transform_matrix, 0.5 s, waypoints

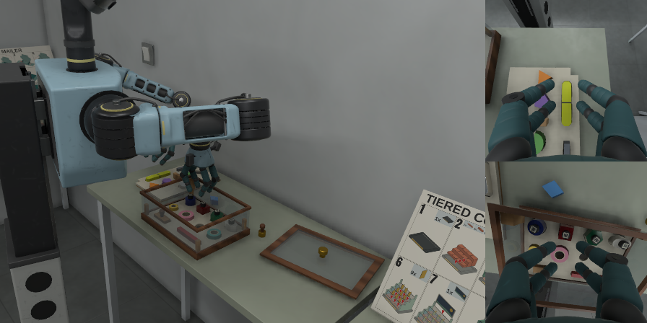R 358 32 104, 0 0 -100, 44 -90 0, 28, tips 18 -22 131, 19 22 131, -19 22 131, -19 -22 131. L 319 334 91, -52 -14 -84, -25 97 0, 33, tips 19 25 131, 19 -24 131, -19 -24 131, -19 24 131. Base. Camera -111 -1037 704, 46 80 -40, 88 -48 4
right matrix: 0.899 0.437 -0.002 0.358 0.437 -0.899 0.000 0.032 -0.002 -0.001 -1.000 0.104; gripper: 0.028; thumb: 0.018 -0.022 0.131; index: 0.019 0.022 0.131; middle: -0.019 0.022 0.131; ring: -0.019 -0.022 0.131
left matrix: -0.813 -0.253 -0.524 0.319 -0.211 0.967 -0.139 0.334 0.543 -0.003 -0.840 0.091; gripper: 0.033; thumb: 0.019 0.025 0.131; index: 0.019 -0.024 0.131; middle: -0.019 -0.024 0.131; ring: -0.019 0.024 0.131
base: 0.000 0.000 0.000

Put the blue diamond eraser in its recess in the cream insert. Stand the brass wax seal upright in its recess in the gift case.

right matrix: 0.540 0.842 -0.002 0.412 0.842 -0.540 0.000 -0.044 -0.001 -0.002 -1.000 0.135; middle: -0.019 0.021 0.130; ring: -0.019 -0.021 0.131
left matrix: -0.954 0.002 -0.301 0.384 0.003 1.000 -0.002 0.223 0.301 -0.003 -0.954 0.130; gripper: 0.039; thumb: 0.019 0.028 0.131; index: 0.019 -0.028 0.131; middle: -0.019 -0.028 0.131; ring: -0.019 0.028 0.131
